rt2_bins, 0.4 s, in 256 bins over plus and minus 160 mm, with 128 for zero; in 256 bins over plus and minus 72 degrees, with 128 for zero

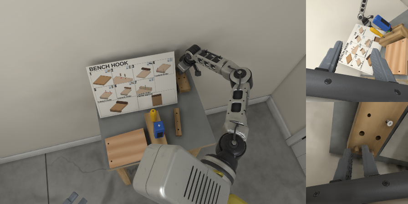R 445 -592 53, 19 -4 -98, 20 98 0, 19. L 382 217 322, 0 -100 0, -35 0 -94, 52. Base. Camera 120 143 1253, 26 -36 -90, -81 -58 0

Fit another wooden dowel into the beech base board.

0 128 128 126 128 128 128 255 128 128 128 128 128 128 134 128 128 128
